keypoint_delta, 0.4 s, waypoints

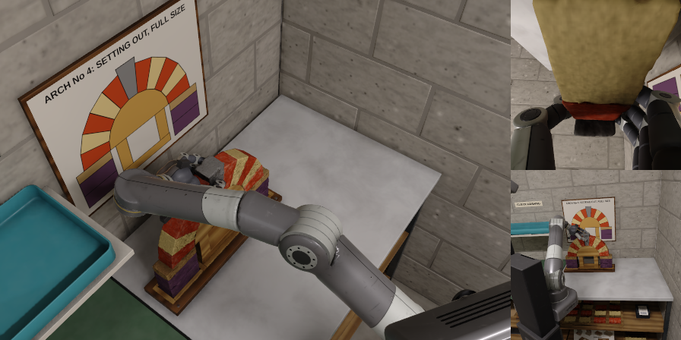R -128 1044 836, 48 61 63, -79 0 61, 47, tips 0 -36 176, 30 34 178, 0 34 178, -30 34 178. Base. Camera 1376, 0 77 64, 100 1 0

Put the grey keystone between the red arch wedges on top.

R500499500510502490489503505t500492500i500507500m500507500r500507500 B500500501
